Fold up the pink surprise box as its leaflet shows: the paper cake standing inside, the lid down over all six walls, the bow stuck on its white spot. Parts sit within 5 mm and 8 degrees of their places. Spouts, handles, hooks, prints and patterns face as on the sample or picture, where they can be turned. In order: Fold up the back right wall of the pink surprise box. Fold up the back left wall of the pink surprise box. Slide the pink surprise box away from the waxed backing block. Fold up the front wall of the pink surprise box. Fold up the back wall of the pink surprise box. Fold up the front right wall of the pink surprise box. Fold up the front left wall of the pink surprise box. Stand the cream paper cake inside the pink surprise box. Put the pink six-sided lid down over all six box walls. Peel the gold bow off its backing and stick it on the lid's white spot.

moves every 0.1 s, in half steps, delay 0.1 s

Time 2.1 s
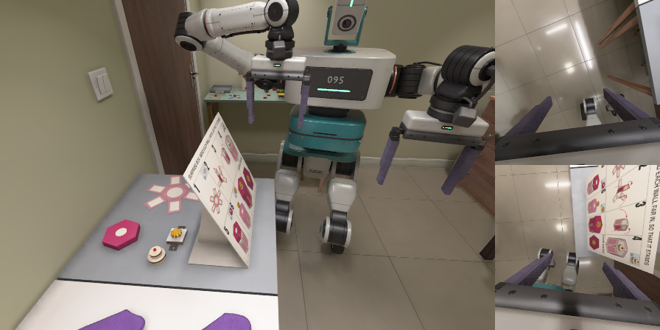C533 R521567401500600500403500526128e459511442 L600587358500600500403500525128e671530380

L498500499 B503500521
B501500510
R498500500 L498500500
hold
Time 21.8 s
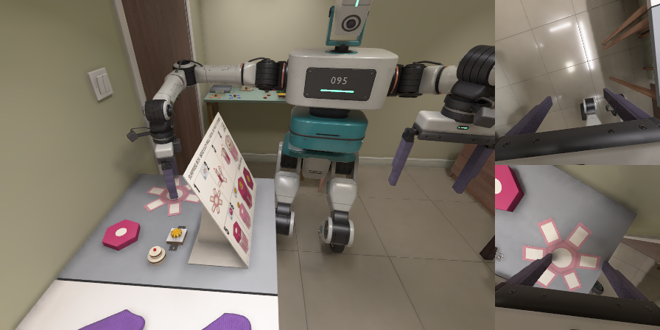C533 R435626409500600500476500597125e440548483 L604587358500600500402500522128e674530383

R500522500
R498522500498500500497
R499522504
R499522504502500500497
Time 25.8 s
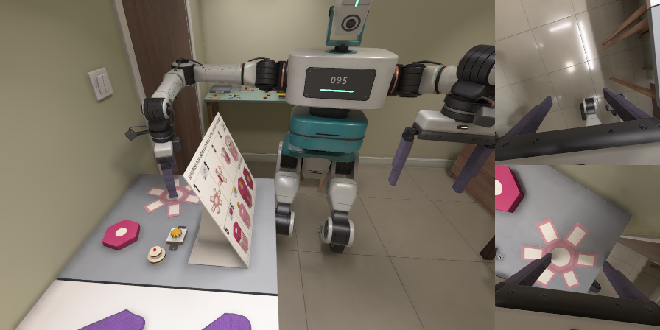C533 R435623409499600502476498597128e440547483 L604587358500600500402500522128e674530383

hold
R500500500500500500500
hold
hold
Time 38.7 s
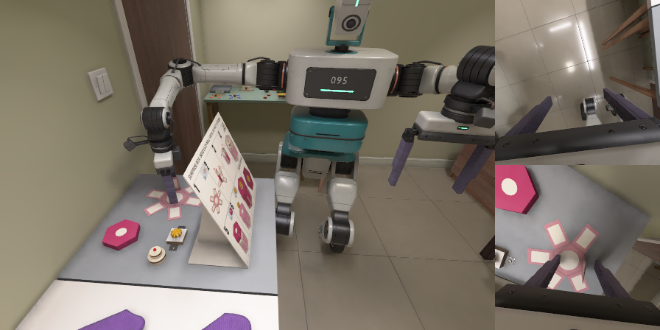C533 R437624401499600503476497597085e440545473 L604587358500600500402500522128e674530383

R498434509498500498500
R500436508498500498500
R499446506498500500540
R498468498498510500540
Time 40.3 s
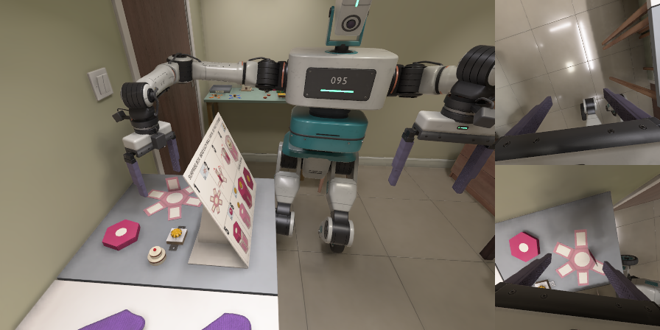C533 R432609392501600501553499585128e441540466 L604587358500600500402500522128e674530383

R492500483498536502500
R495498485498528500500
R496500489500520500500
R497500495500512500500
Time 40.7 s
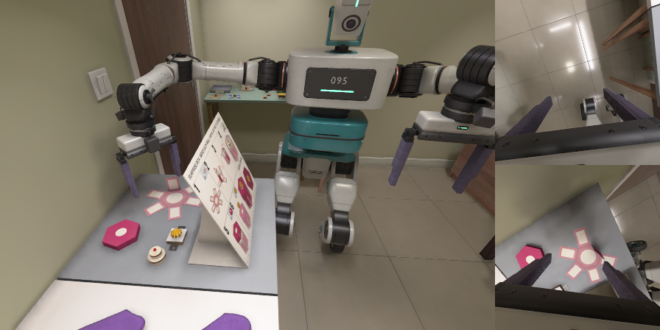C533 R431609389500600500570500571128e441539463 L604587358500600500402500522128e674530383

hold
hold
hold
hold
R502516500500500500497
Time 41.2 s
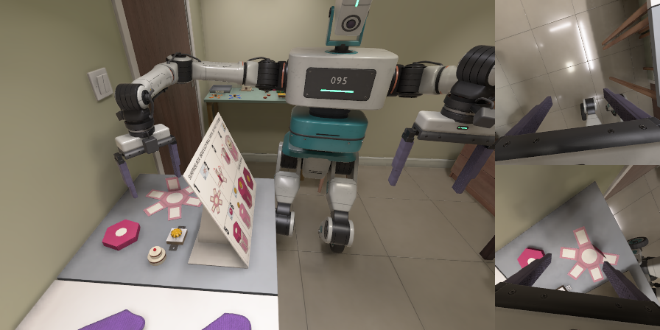C533 R431609389500600500572500570128e441540463 L604587358500600500402500522128e674530383

R502536500
R502556500
R504566499
R504558499
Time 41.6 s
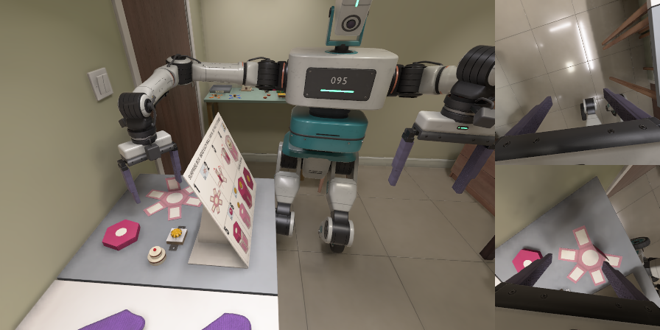C533 R431618388500600500572500570125e441542462 L604587358500600500402500522128e674530383

R502542500e501502494
R500528500
R500522500500500500497
R500522500
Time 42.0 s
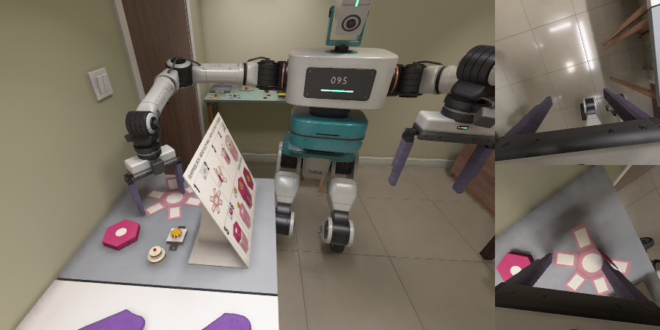C533 R431626388500600500572500570125e441543461 L604587358500600500402500522128e674530383

R500522500
R500522500
R498524502498500502497
hold
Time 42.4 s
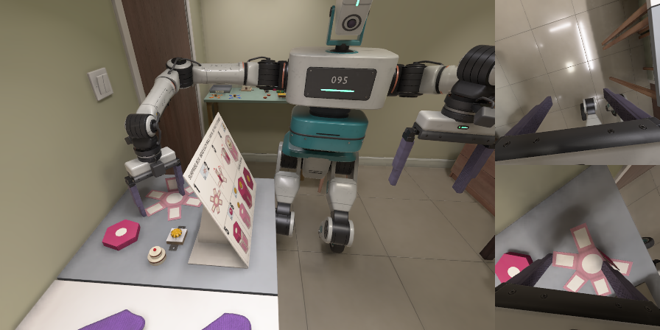C533 R432627388501600500571499570123e441543460 L604587358500600500402500522128e674530383

hold
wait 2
R498518502493500508500
R498514502488500513500
R501510504483500518500
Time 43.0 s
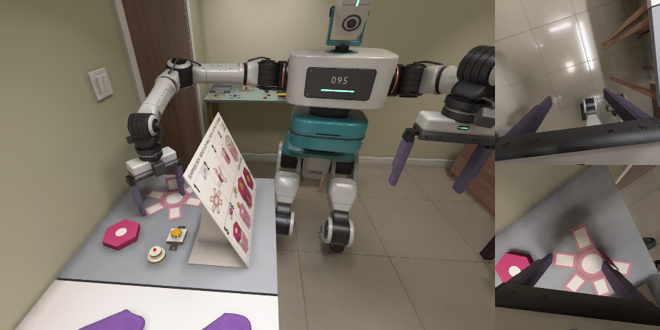C533 R432626388497600498571504570123e441543463 L604587358500600500402500522128e674530383

R501508504481500518500
R501510506483500516497
R499510504487500515497
R501512504489500515500
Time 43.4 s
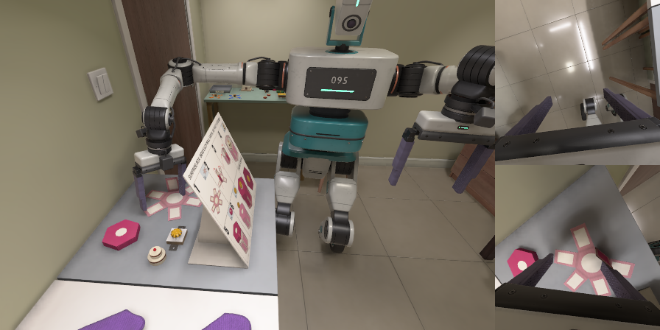C533 R432624389487598488570518569119e440544471 L604587358500600500402500522128e674530383

R501512506488502513500
R501514506488502511500
R501514506488500511497
R504516507490500510500
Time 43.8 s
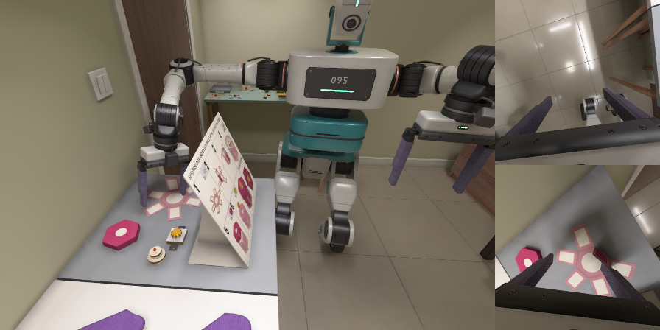C533 R433622389481596481569527568119e440546476 L604587358500600500402500522128e674530383

R504516507492500510500
R501516506490502510497
R501516506490502510500
R499516504491500508497
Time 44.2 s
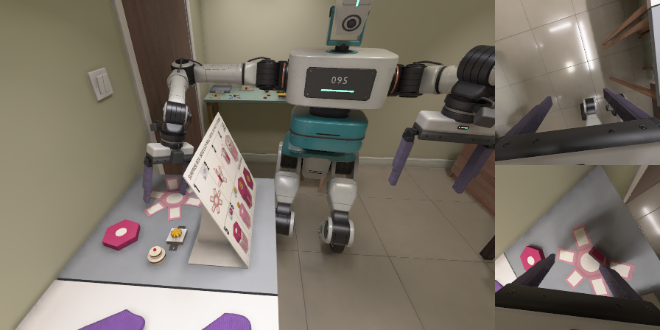C533 R434621390475594476567534566111e440547480 L604587358500600500402500522128e674530383

R499518504493500506500
R498518502495502505497
R496518501
hold
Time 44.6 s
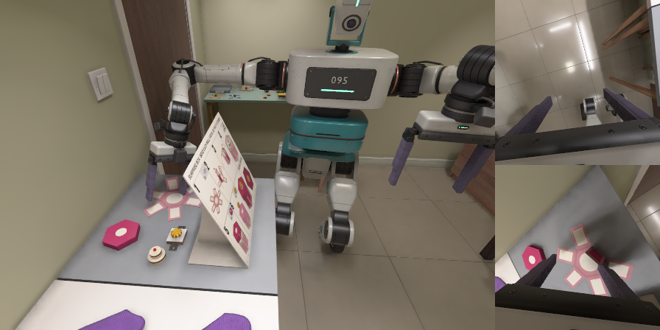C533 R434621390474593475566536565104e440547481 L604587358500600500402500522128e674530383

hold
R496504501497500505506
R496492503498500502524
R493488497505502495500
R490490490512500487500
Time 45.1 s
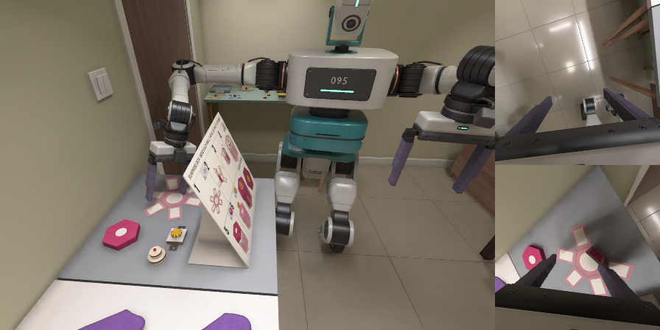C533 R434621391475594476567535566104e440547480 L604587358500600500402500522128e674530383

R492498489513500485500
R495506495514500487500
R493512495519500482500
R492516493524500477500
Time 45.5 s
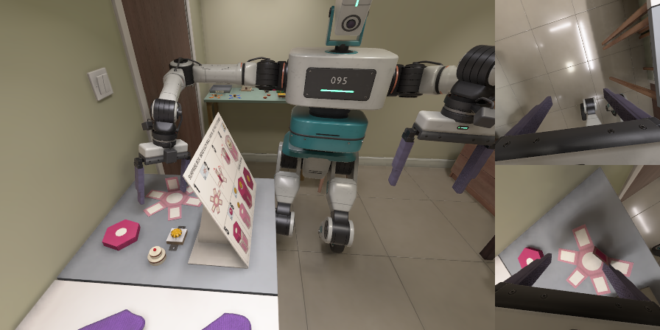C533 R432621389486598486570520569128e440544471 L604587358500600500402500522128e674530383

R494514493520500479500
R497508495514500487500e507486454
R499504496507500492500e505490474
R500500498
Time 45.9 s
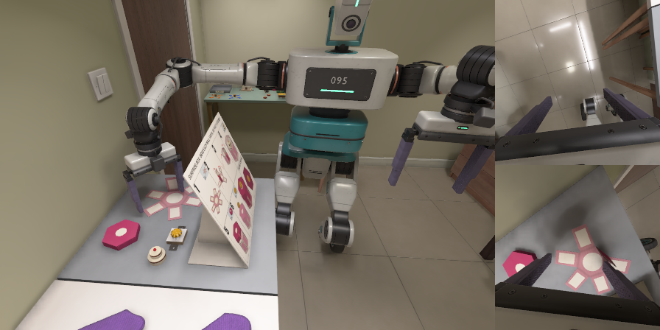C533 R431623388500600500571500570128e441542461 L604587358500600500402500522128e674530383

hold
hold
hold
R500510502500498502497
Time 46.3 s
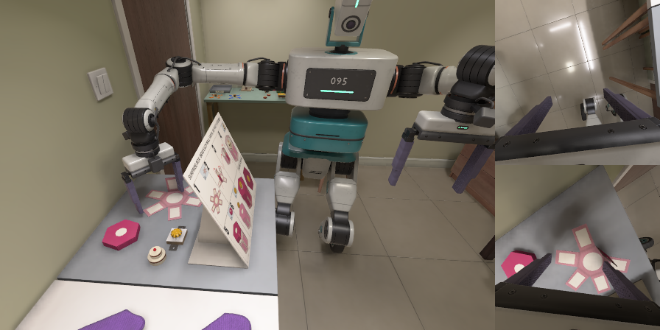C533 R431623388500600500571500570128e441542461 L604587358500600500402500522128e674530383

R501518504
R501520504
R500518502
R500522502500500500497
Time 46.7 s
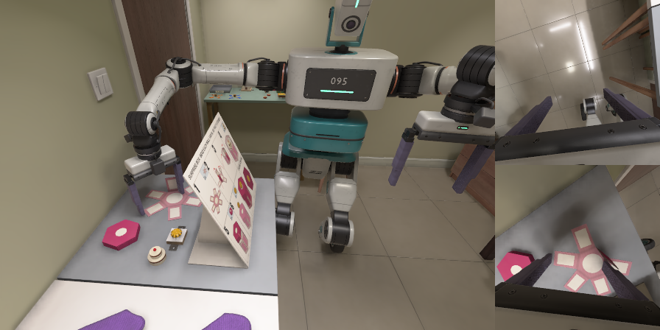C533 R431626388499600500571500571125e441543461 L604587358500600500402500522128e674530383

R500524500
R498524500500500500497
hold
R498526500500500500497
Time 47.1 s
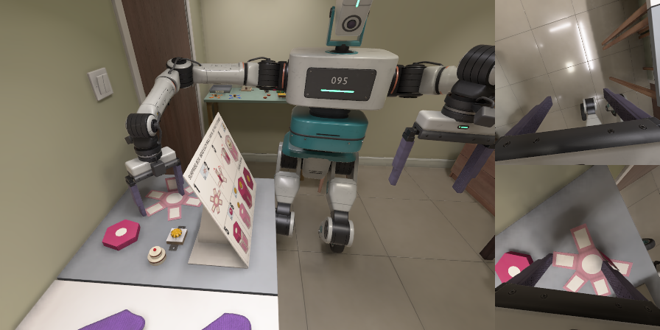C533 R431627388500600500571500571122e441543461 L604587358500600500402500522128e674530383

hold
R498526500500500500497
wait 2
R498520502495500507497
R500516502488500513500
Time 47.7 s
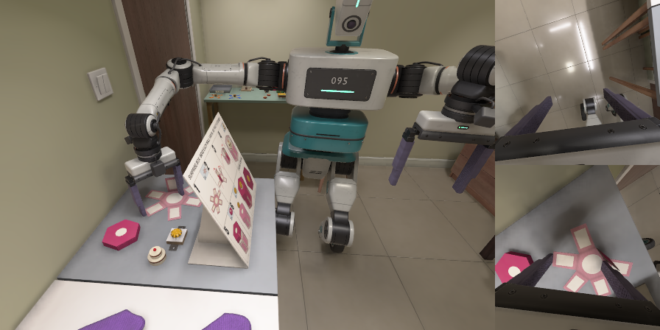C533 R432627389499600499571501571118e441543461 L604587358500600500402500522128e674530383

R498512500485500515497
R500510502483500518500
R498510500483500518497
R498510502483500516500
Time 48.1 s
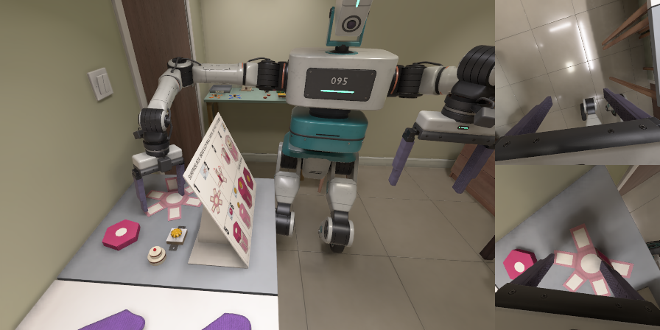C533 R432625389489599491570514570112e440544469 L604587358500600500402500522128e674530383

R498510500484500513497
R498512500486500513500
R496512501488500513497
R498512500488502513500
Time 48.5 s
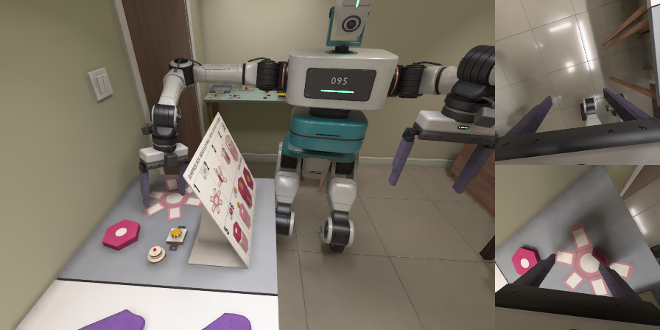C533 R433623390483597484568524569106e440546475 L604587358500600500402500522128e674530383

R496512501486502513500
R496512501486500511500
R498514500488500511500
R498514502490500512500
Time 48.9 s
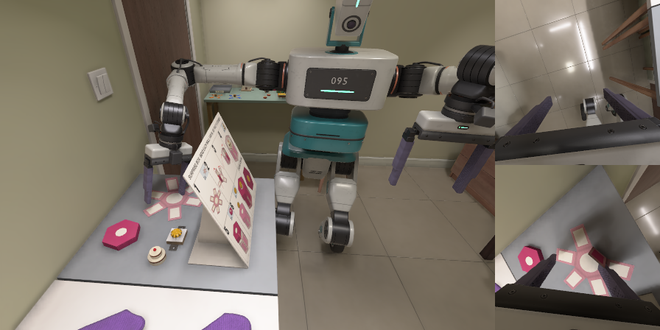C533 R433622390477595477567532567105e440547479 L604587358500600500402500522128e674530383

R498514502492502510500
R498516502491502508500
hold
hold
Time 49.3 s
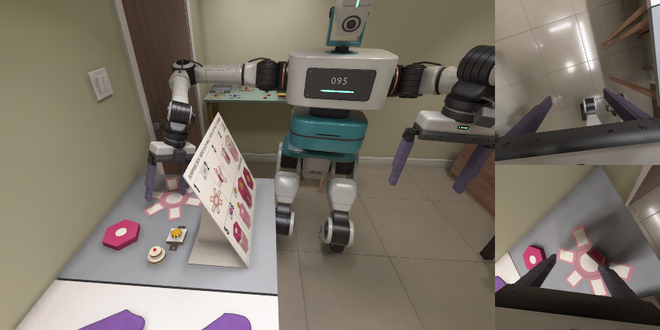C533 R434621390474593474565537566105e440548482 L604587358500600500402500522128e674530383

R498520500
hold
R498518500496500503506
R498506500
R498494500498500502524
R494494499507500494500
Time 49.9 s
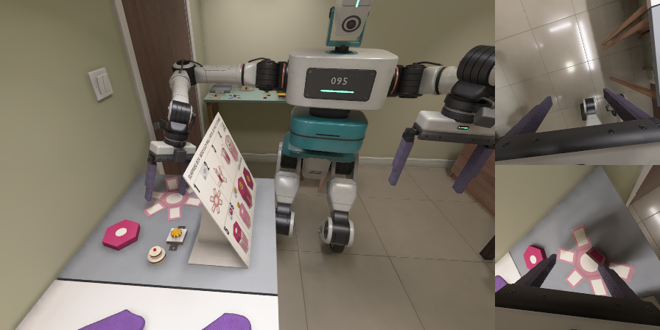C533 R433620390473593473565538566120e440548482 L604587358500600500402500522128e674530383

R489498494514500487500
R492498489515500485500
R496504491515500485500
R494514493519500482500
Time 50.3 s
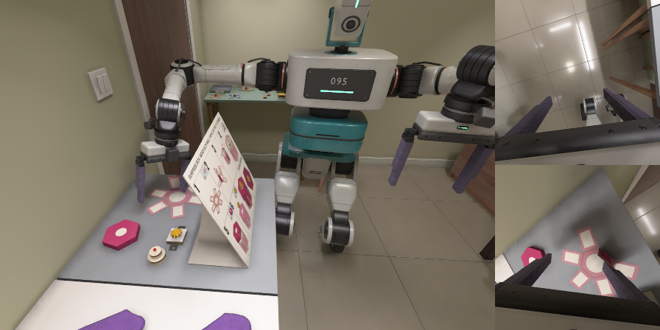C533 R432620389483597483568524569128e440545474 L604587358500600500402500522128e674530383

R492516493522500479500
R495514495520500479500e506482441
R497510496515500485500
R497504496
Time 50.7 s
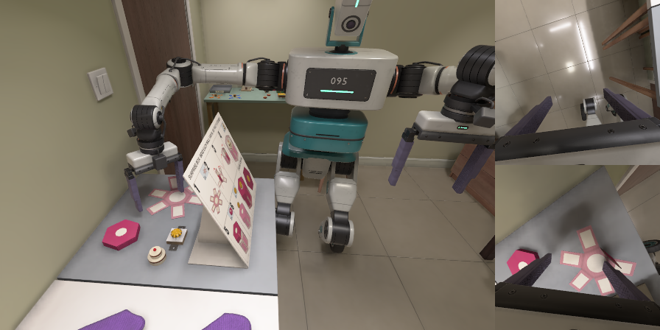C533 R431623388498600498570503571128e441542462 L604587358500600500402500522128e674530383

R498502500502500500500
R500500500
R500500500
hold
hold
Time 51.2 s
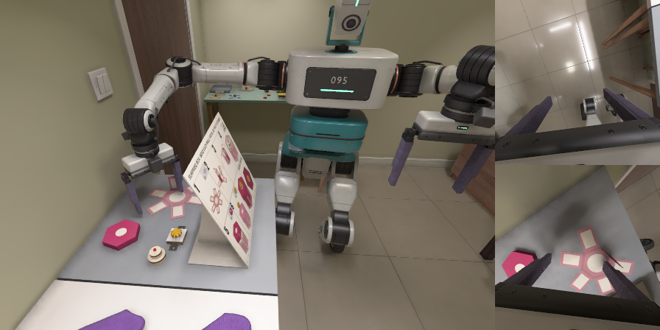C533 R430623388499600500570500571128e441542461 L604587358500600500402500522128e674530383

R512508508500500498497
R519514514
R515518511
R505520503
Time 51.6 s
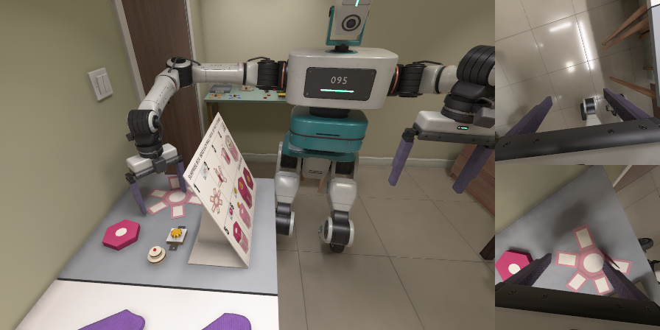C533 R433626390500600500570500571125e441543463 L604587358500600500402500522128e674530383

R500522500500500500497
R500522500
R498522500500500500497
R498522500
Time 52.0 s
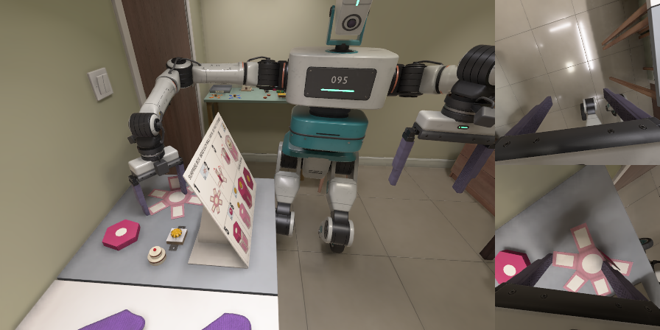C533 R433627390501600500570499571122e441543462 L604587358500600500402500522128e674530383

hold
R498522502498500502497
hold
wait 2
R498518502493502506500
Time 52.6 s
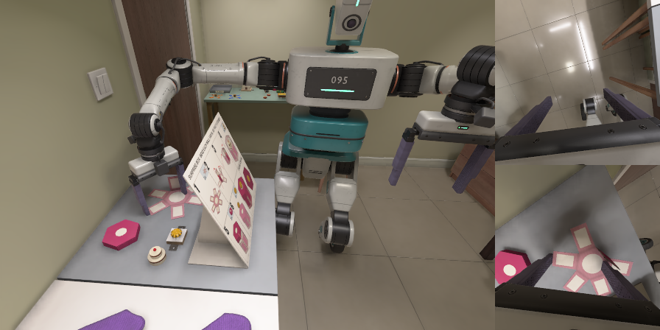C533 R433627390501600500570499571122e441543462 L604587358500600500402500522128e674530383

R498512502488502513500
R500508502483500516500
R501508504481500518500
R501508504483502516497
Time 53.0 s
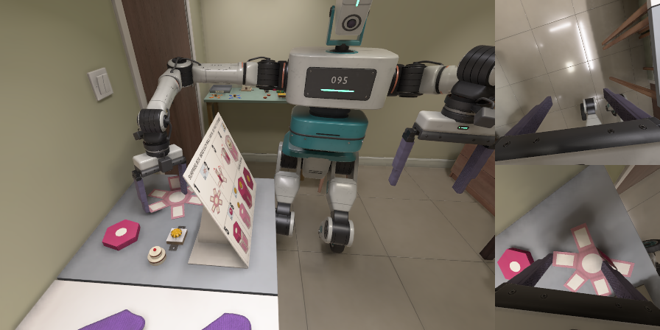C533 R434625390492599491570512571120e440544469 L604587358500600500402500522128e674530383

R501510504486502513497
R501512504488502513500
R501512504488500513497
R501512506488500511497
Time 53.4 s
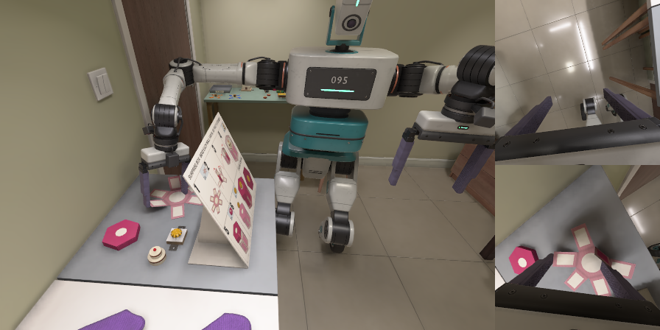C533 R434623390484597484568523569117e440545475 L604587358500600500402500522128e674530383

R501514506488500511497
R501514506490502510497
R501516504491502508497
R501516504491502508497
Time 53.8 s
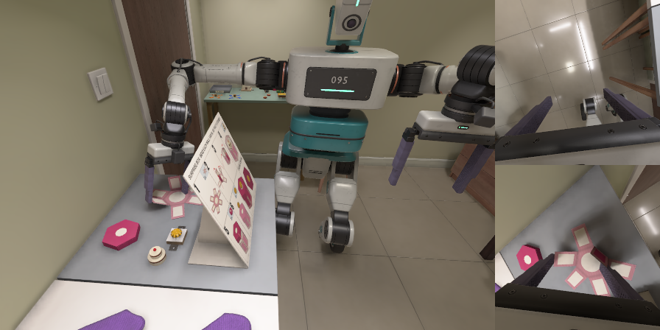C533 R435622391478595478567531568112e440547480 L604587358500600500402500522128e674530383

R501516504491502508500
R501516504493500506497
R501518504495500505500
R500518502496502503497
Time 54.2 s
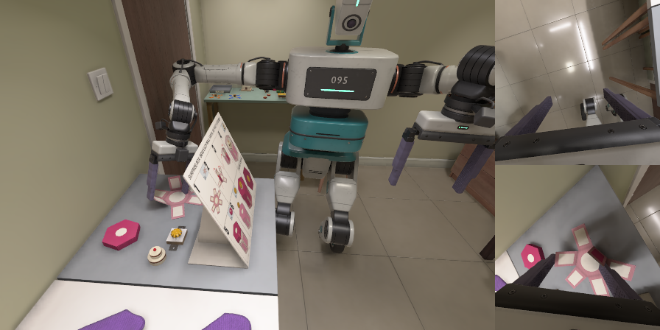C533 R436621391474593474565537566109e440548482 L604587358500600500402500522128e674530383

R498520502498502502497
R498520502498500500497
R498520502498500500496
hold
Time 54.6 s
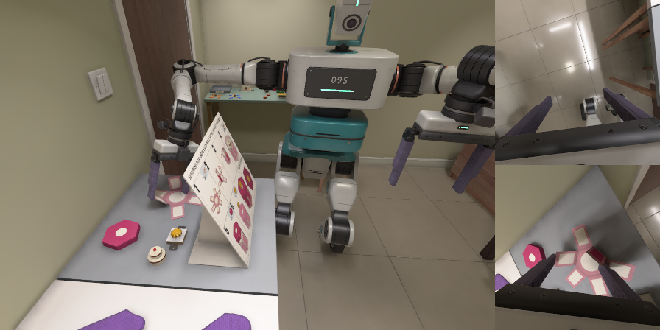C533 R436621392473592472565539565105e440548483 L604587358500600500402500522128e674530383

hold
R498520500502500500515
R496520501
R493516497
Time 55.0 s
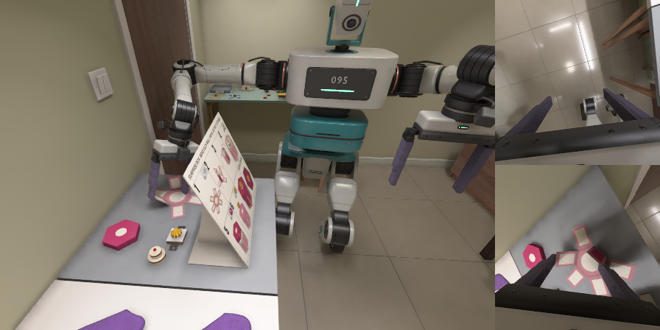C533 R436621391473592473565538566105e440548483 L604587358500600500402500522128e674530383

R489514494502500498500
R488518492510500490500
R491522498519502482497
R491518498522502479500
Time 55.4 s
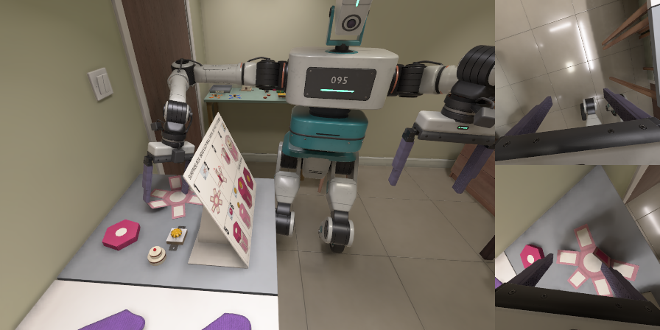C533 R434622390482596481568527568120e440546477 L604587358500600500402500522128e674530383

R494512499522500479500
R500514502522498479500
R507520505522500479500e505488446
R505520503514500487500e504490462
